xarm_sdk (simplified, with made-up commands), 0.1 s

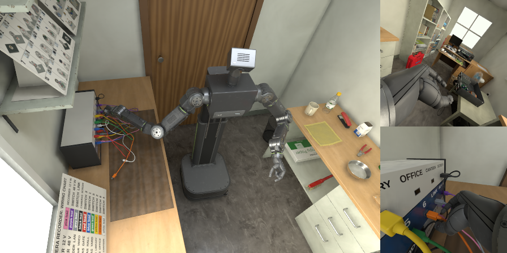R -156 -791 126, 0 -67 -75, -99 -8 8, 13, tips 12 22 104, 12 58 106, 6 37 61, -9 34 55, -18 32 50. L 501 181 202, 56 -74 -37, -76 -64 11, 13, tips 13 -21 104, 13 -57 105, 5 -36 63, -8 -34 55, -18 -33 50. Base. Camera 973 -462 1282, -63 17 -76, 17 98 8
right.set_servo_cartesian([-155.9, -790.5, 125.9, 174.1, -41.5, -81.3])
right.set_gripper_position(137)
right.move_thumb(12.1, 21.8, 104.2)
right.move_index(12.5, 57.5, 105.7)
right.move_middle(5.6, 37.4, 61.4)
right.move_ring(-8.5, 34.0, 55.2)
right.move_little(-18.4, 32.4, 49.5)
left.set_servo_cartesian([501.1, 180.7, 202.2, 163.3, -67.0, -34.5])
left.set_gripper_position(136)
left.move_thumb(12.8, -21.2, 104.2)
left.move_index(12.7, -57.1, 105.2)
left.move_middle(5.4, -36.3, 62.6)
left.move_ring(-8.3, -33.9, 55.3)
left.move_little(-18.2, -33.1, 50.1)
base.move(0.0, 0.0, 0.0)

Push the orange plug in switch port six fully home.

right.set_servo_cartesian([-156.1, -789.5, 125.5, 174.0, -41.4, -81.3])
right.set_gripper_position(105)
right.move_thumb(12.1, 23.8, 104.2)
right.move_index(12.5, 53.5, 104.7)
right.move_middle(5.6, 36.3, 62.2)
right.move_ring(-8.6, 34.3, 54.9)
right.move_little(-18.2, 32.5, 49.6)
left.set_servo_cartesian([501.1, 180.4, 202.2, 163.1, -67.0, -34.4])
left.set_gripper_position(141)
left.move_index(12.6, -56.9, 105.2)
left.move_middle(5.3, -37.1, 61.9)
left.move_little(-18.0, -33.3, 49.2)
base.move(0.0, -0.2, 0.0)
